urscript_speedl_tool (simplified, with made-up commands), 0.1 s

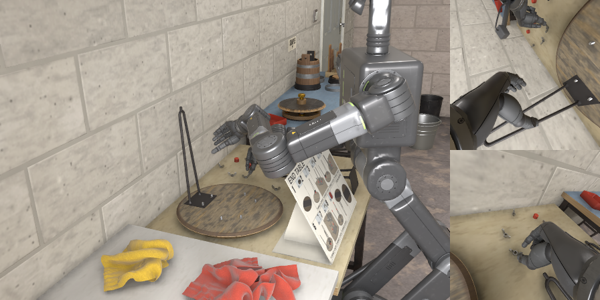R 69 783 1741, -33 94 -8, -31 -3 95, 7, tips 15 31 125, 15 62 125, 6 44 74, -10 40 66, -21 39 60. L -53 595 1521, -82 57 2, -14 -16 -98, 81, tips 15 2 124, 21 -95 125, 4 -94 125, -12 -95 122, -28 -96 107. Base. Camera 818, -2 37 93, 100 4 0

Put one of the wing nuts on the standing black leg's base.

right: speedl(in_tool([-0.005, -0.001, 0.021, 0.00, 0.00, 0.00]), a=5)
right: rq_move(235)
right: set_thumb([0.000, 0.000, 0.000])
right: set_index([0.000, 0.000, 0.000])
right: set_middle([0.000, 0.000, 0.000])
right: set_ring([0.000, 0.000, 0.000])
right: set_little([0.000, 0.000, 0.000])
left: speedl(in_tool([0.000, 0.000, 0.000, 0.00, 0.00, 0.00]), a=5)
left: rq_move(40)
left: set_thumb([0.000, 0.000, 0.000])
left: set_index([0.000, 0.000, 0.000])
left: set_middle([0.000, 0.000, 0.000])
left: set_ring([0.000, 0.000, 0.000])
left: set_little([0.000, 0.000, 0.000])
set_base([0.000, 0.000, 0.00])
